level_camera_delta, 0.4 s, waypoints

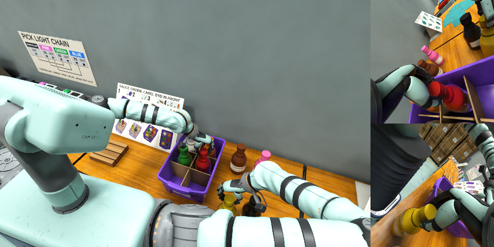R 132 693 394, 0 100 0, -90 0 43, 33, tips 13 14 105, 18 60 106, 3 59 106. L 59 675 604, 0 100 1, -99 1 -12, 29, tips 12 -15 104, 18 -57 105, 3 -56 106. Base. Camera 854, -2 65 76, 100 3 0

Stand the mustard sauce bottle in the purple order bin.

R500501499500500500482t502524494i499485496m500492498 L500512500500500500485t502469490i498519493m501512495 B500500500
